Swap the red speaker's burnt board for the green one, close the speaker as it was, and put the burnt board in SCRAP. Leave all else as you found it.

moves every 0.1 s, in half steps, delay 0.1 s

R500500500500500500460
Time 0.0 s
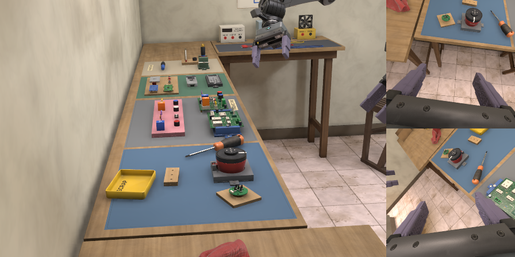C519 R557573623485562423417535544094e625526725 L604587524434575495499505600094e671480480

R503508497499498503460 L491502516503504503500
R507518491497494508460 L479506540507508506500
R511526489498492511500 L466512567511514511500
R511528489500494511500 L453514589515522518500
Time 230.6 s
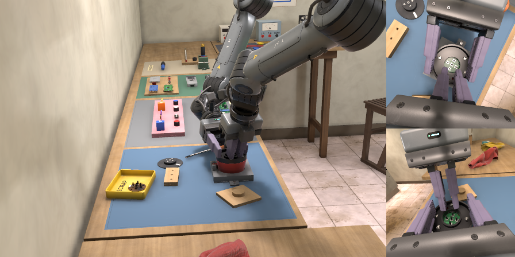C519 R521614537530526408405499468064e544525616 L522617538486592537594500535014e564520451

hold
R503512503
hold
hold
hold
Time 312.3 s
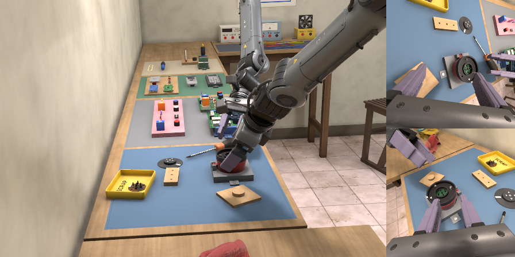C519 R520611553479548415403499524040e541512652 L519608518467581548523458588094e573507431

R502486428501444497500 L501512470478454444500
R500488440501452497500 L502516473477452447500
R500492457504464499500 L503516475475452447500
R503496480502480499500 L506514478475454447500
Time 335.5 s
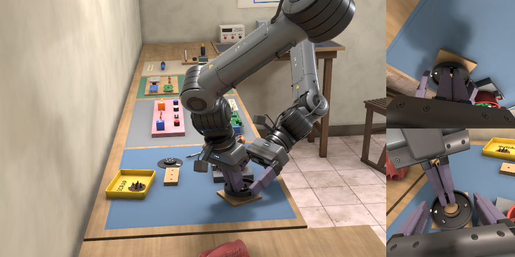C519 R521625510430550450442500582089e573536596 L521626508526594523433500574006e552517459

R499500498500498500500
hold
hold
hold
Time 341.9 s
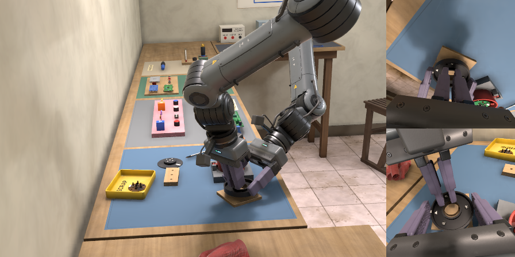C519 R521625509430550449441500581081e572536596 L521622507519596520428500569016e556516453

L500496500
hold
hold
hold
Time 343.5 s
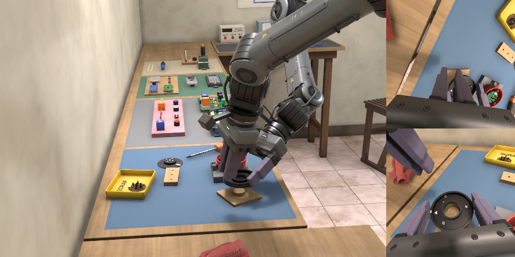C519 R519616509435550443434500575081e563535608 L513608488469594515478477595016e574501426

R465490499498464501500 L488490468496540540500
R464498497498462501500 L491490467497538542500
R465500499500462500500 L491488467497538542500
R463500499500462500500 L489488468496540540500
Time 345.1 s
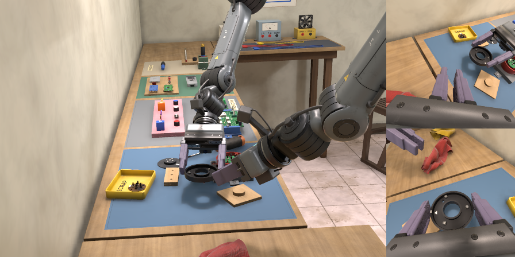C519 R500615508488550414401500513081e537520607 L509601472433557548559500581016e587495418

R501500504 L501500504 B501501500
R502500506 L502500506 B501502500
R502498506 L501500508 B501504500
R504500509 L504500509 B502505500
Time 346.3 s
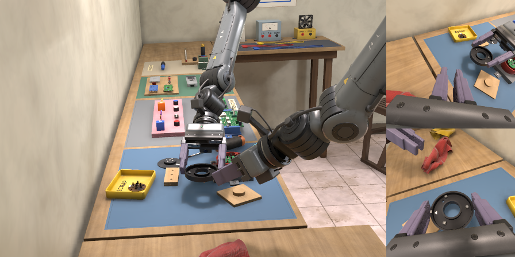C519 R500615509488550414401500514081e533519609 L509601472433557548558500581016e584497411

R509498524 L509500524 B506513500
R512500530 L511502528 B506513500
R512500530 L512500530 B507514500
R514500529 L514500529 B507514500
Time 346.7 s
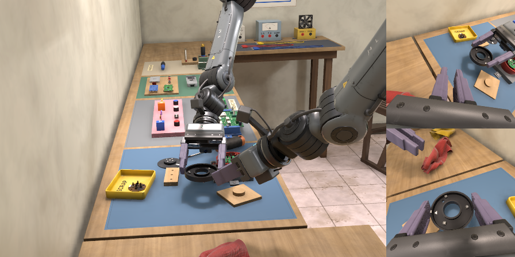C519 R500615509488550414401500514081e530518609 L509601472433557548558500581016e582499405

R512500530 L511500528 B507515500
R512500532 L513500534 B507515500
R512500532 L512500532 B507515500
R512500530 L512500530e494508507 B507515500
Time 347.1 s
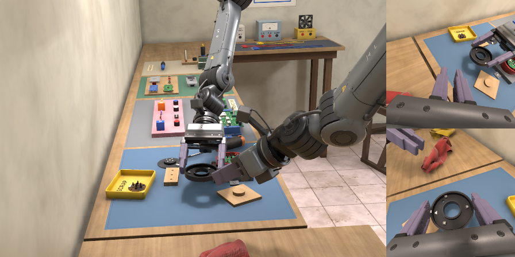C519 R500615509488550414401500513081e528517609 L509601472433557548558500581016e579501400

R512502532 L512500532 B507515500
R512500530 L512498532 B507515500
R514500529 L514500531 B507514500
R514500529 L514502529 B507514500
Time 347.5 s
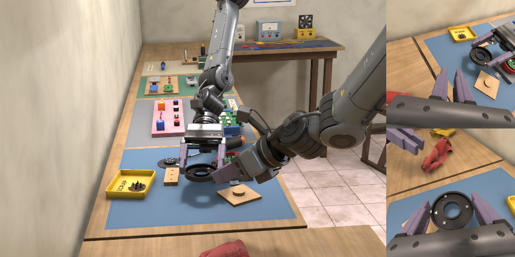C519 R500615509488550414401500514081e526516608 L509601472433557548558500581016e576503395

R512500530 L510500531 B507514500
R511500528 L508500527 B507514500
R509500524 L509500524 B506513500
R509500524 L511500523 B506512500
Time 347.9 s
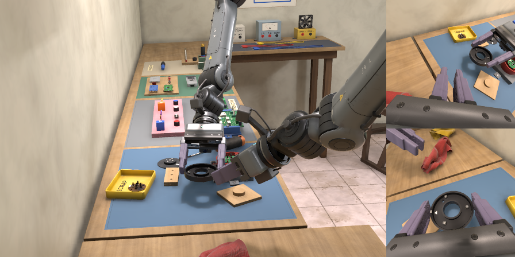C519 R499615509488550414401500513081e524515607 L509601472433557548558500581016e573506391

R511500523 L512500525 B505511500
R509500522 L509500522 B505510500
R508500520 L508500520 B505509500
R507500519 L505500517 B504509500
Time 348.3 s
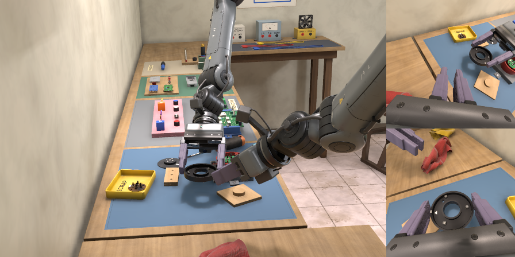C519 R500615509488550414401500513081e523514606 L509601472433557548558500581016e572508388

R505500517 L504498516 B503508500
R507500512 L507500512 B503507500
R504500511 L504500511 B503505500
R502500510 L502500510 B502504500
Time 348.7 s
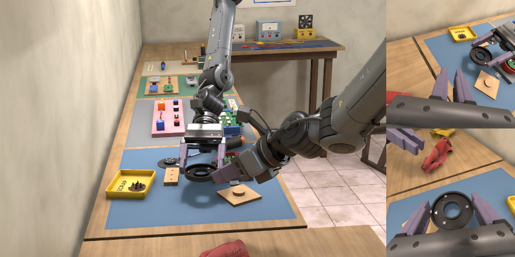C519 R500615509488550414401500513081e523514605 L509601472433557548558500581016e571510386

R503500507 L503500507 B501503500
L504502505
B501501500
hold
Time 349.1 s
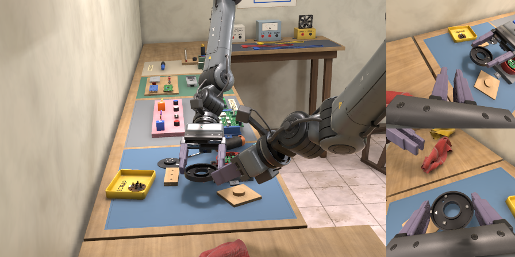C519 R500615509488550414401500513081e523514605 L509601472433557548558500581016e570510386

hold
R500500500
hold
hold
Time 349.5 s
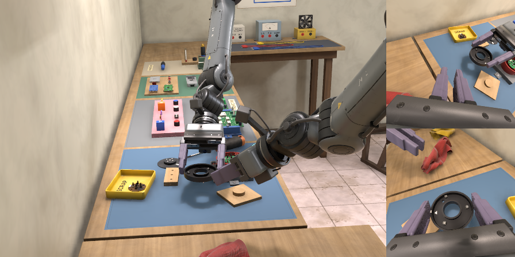C519 R499615509488550414401500513081e523514605 L509601472433557548558500581016e570510386

hold
hold
R487508484500496500500
R474514467500490500500
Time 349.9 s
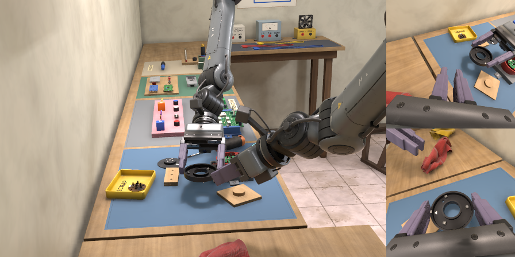C519 R498615508489550414401500512081e522514603 L509601473433557548558500581016e570510386

R466518457500488500500
R467522459500488500500
R474530465500490500500
R478536470502492499500
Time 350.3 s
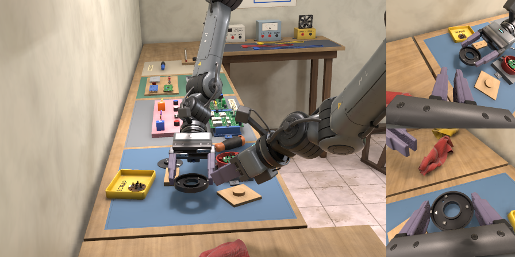C519 R492619500497550413400500504081e520518589 L509601472433557548558500581016e570510386

R486534482
R493530494
R498524501500500500500
R501516502
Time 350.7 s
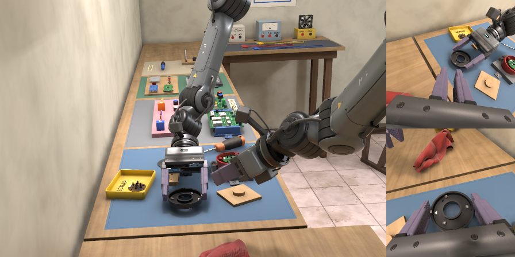C519 R490627497499550414400501501081e524523578 L509601472433557548558500581016e570510386

R500506500
R500502500
hold
hold
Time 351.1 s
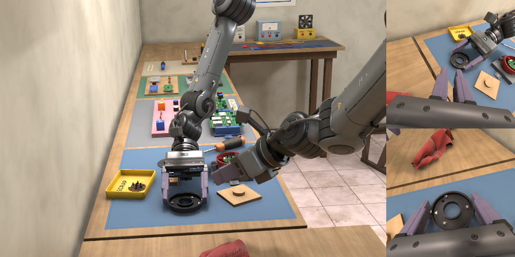C519 R490628497499550413400501501081e525524577 L509601472433557548558500581016e570510386

hold
R500502500
hold
R500504500
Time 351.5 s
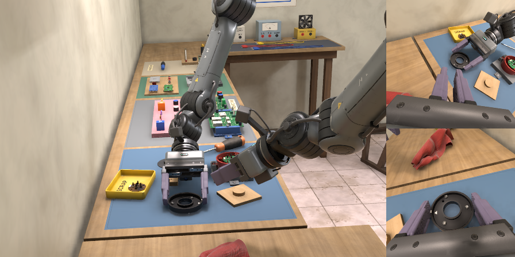C519 R490628496499550413400501501081e526524576 L509601472433557548558500581016e570510386

hold
hold
hold
hold
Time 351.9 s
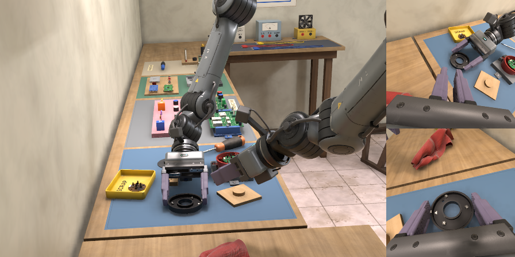C519 R490628496499550413400500501081e526524576 L509601472433557548558500581016e570510386

hold
R501502502500500500513
hold
hold
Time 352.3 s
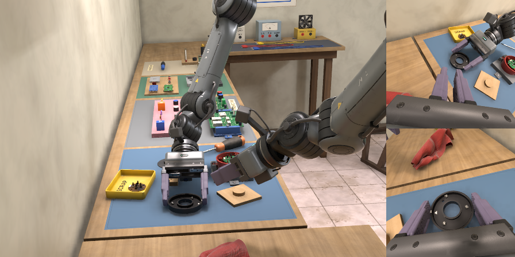C519 R490628496499550413400500501081e526524576 L509601472433557548558500581016e570510386

hold
hold
hold
R497500499500508500500
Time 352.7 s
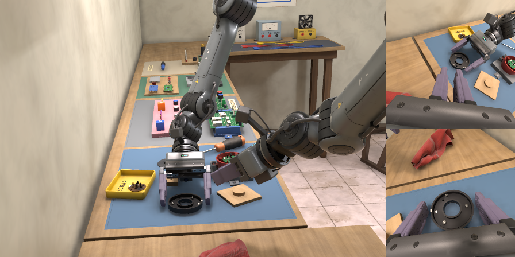C519 R490629497499550413400500501094e526525576 L509601472433557548558500581016e570510386

R497498499501520502500
R498498501501532502500
R496496501500540500500
R498496501499544498500
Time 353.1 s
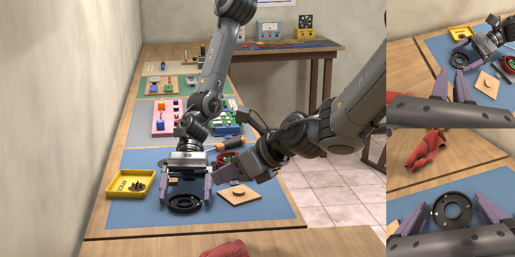C519 R489628496483550415402500519094e529526583 L509601472433557548558500581016e570510386

R496496500500546500500
R496498501500548500500
R496498501500548500500
R497500503501546502500
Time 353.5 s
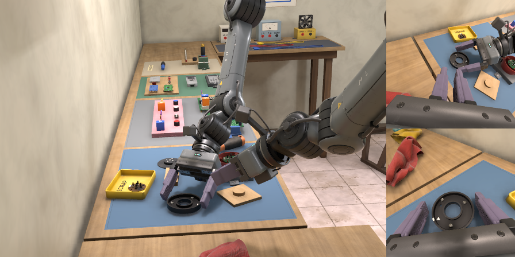C519 R488628497452550428417500555094e537530586 L509601472433557548558500581016e570510386

R494500502501546502500
R496500501500546500500
R496500501500546500500
R497502503500546500500
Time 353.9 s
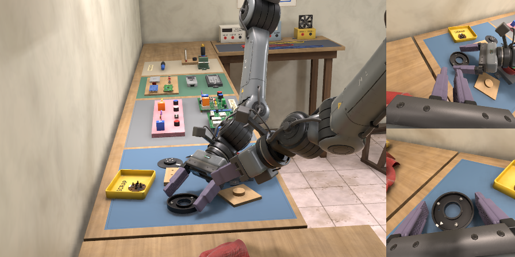C519 R487628498430550449441500581094e547535580 L509601472433557548558500581016e570510386

R499504503500546500500
R499504503501544502500
R498502501501538502500
R500500500500526500500
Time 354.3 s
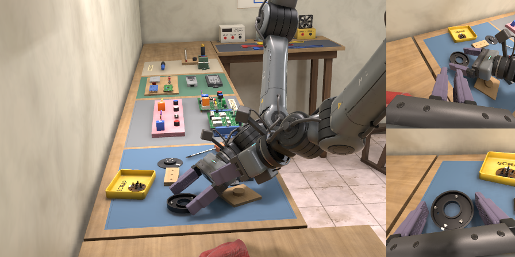C519 R487628498419550471466500594094e557538565 L509601472433557548558500581016e570510386

hold
R499500503
hold
hold
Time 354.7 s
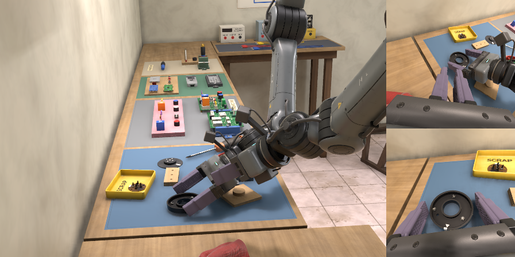C519 R487628499417550478474500597094e558538562 L509601472433557548558500581016e570510386

hold
hold
hold
hold
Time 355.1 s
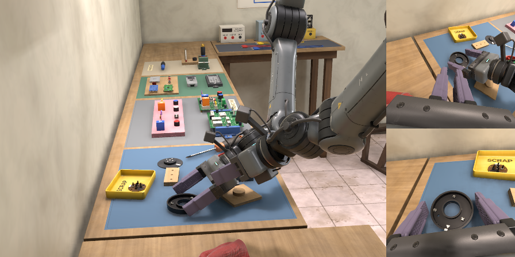C519 R487628498417550478474500597094e558538562 L509601472433557548558500581016e570510386

hold
hold
hold
hold
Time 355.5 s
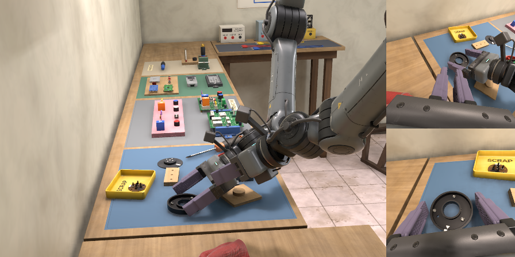C519 R487628498417550477474500597094e558538562 L509601472433557548558500581016e570510386

hold
hold
hold
hold
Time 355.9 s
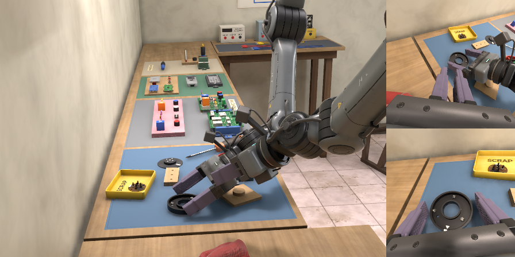C519 R487628498417550477474500597094e558538562 L509601472433557548558500581016e570510386

hold
hold
hold
hold
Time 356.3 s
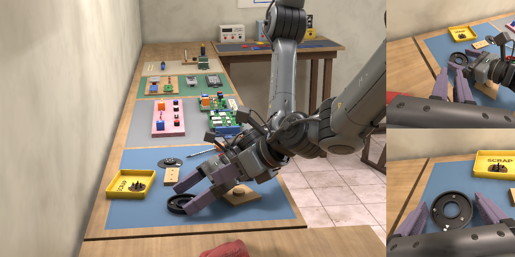C519 R487628498417550477474500597094e558538562 L509601472433557548558500581016e570510386

hold
hold
hold
hold
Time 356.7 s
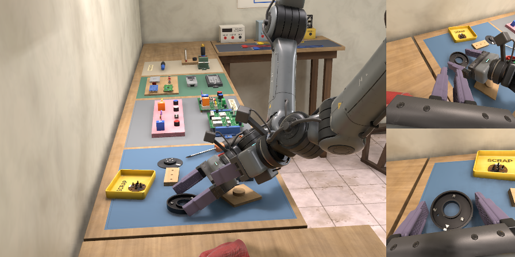C519 R487628498417550477474500597094e558538562 L509601472433557548558500581016e570510386

hold
hold
hold
hold
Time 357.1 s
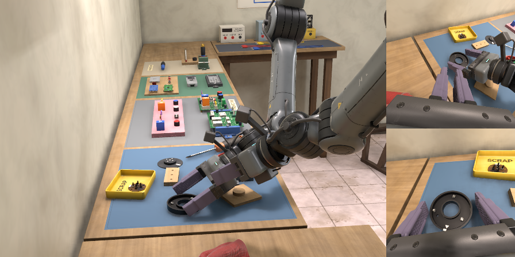C519 R487628498417550477474500597094e558538562 L509601472433557548558500581016e570510386

hold
hold
hold
hold
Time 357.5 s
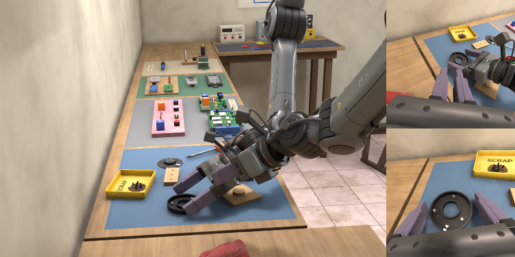C519 R487628498417550477474500597094e558538562 L509601472433557548558500581016e570510386

hold
hold
hold
hold
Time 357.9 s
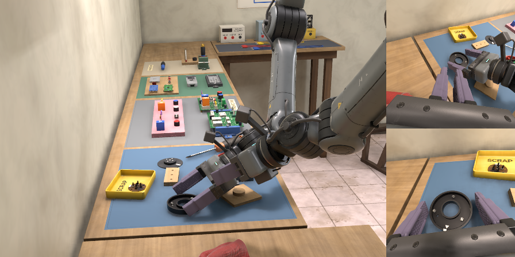C519 R487628498417550477474500597094e558538562 L509601472433557548558500581016e570510386

hold
hold
hold
hold
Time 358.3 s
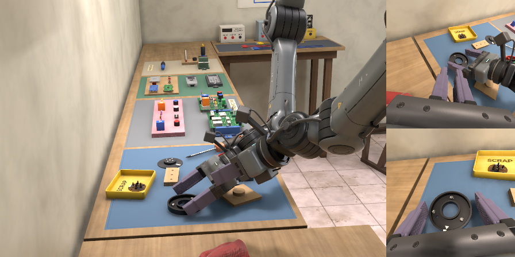C519 R487628498417550477474500597094e558538562 L509601472433557548558500581016e570510386

hold
hold
hold
hold
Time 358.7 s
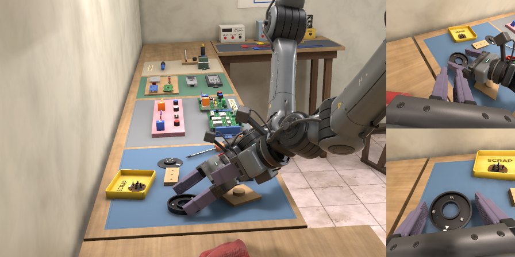C519 R487628498417550477474500597094e558538562 L509601472433557548558500581016e570510386

hold
hold
hold
hold
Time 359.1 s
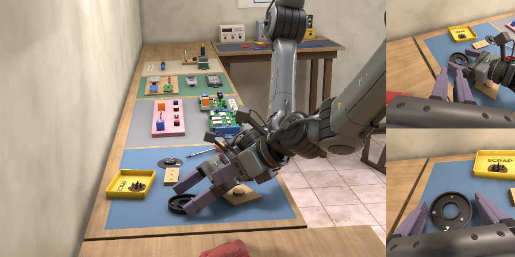C519 R487628498417550477474500597094e558538562 L509601472433557548558500581016e570510386

hold
hold
hold
hold
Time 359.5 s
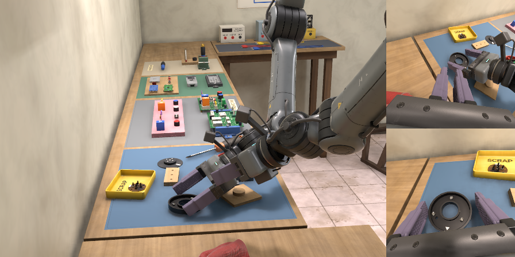C519 R487628498417550477474500597094e558538562 L509601472433557548558500581016e570510386

hold
hold
hold
hold
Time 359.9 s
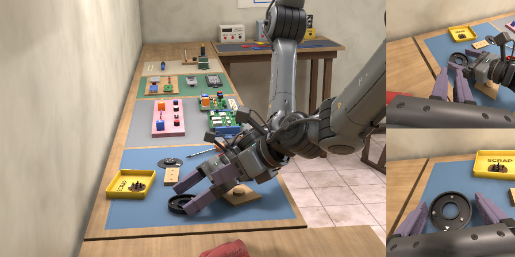C519 R487628498417550477474500597094e558538562 L509601472433557548558500581016e570510386

hold
hold
hold
hold
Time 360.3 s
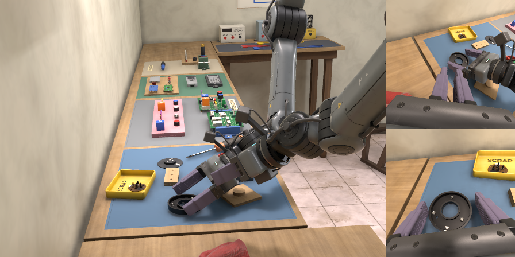C519 R487628498417550477474500597094e558538562 L509601472433557548558500581016e570510386

hold
hold
hold
hold
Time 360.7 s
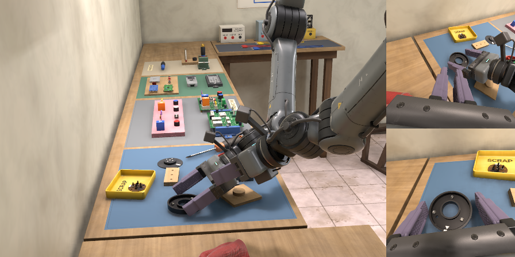C519 R487628498417550477474500597094e558538562 L509601472433557548558500581016e570510386

hold
hold
hold
hold
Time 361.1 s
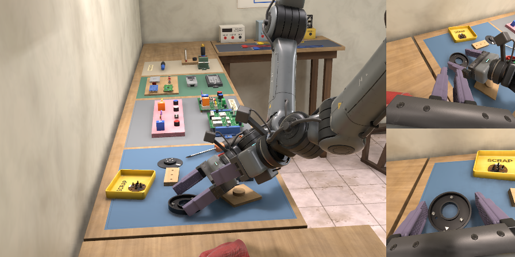C519 R487628498417550477474500597094e558538562 L509601472433557548558500581016e570510386

hold
hold
hold
hold
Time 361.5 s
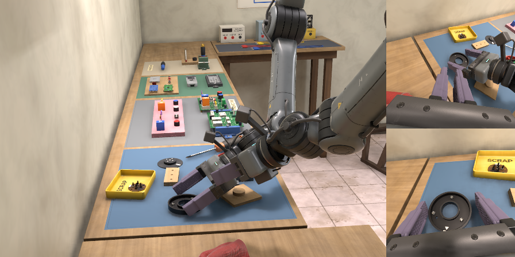C519 R487628498417550477474500597094e558538562 L509601472433557548558500581016e570510386

hold
hold
hold
hold
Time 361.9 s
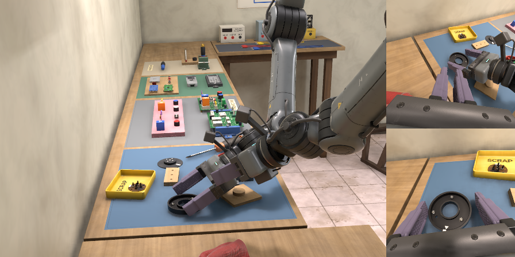C519 R487628498417550477474500597094e558538562 L509601472433557548558500581016e570510386

hold
hold
hold
hold
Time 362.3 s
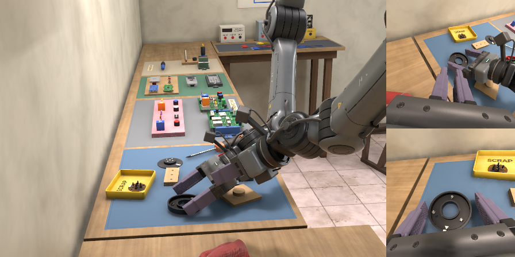C519 R487628498417550477474500597094e558538562 L509601472433557548558500581016e570510386

hold
hold
hold
hold
